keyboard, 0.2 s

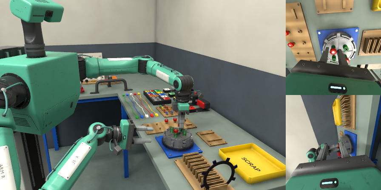R 24 438 775, 95 16 26, -16 99 -5, 40. L 185 481 958, 0 100 0, 3 0 -100, 31. Base. Camera 585, 0 33 95, 100 0 0

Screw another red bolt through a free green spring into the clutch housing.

L> r1 s1 q22
